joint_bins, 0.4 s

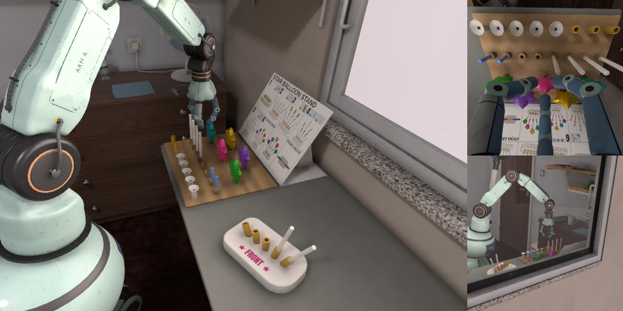R joints -9 25 96 -2 50 -20, 493 83 190, 0 0 -100, 86 50 0, 25, tips 0 -21 146, 18 10 146, -18 10 146. Torso joints 258. Base. Camera -148 -546 652, 66 51 -56, 62 -78 3

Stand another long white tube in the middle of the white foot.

120 138 121 125 125 140 45 128 128 128 128 128 128 128 128 128 128 128 128 128
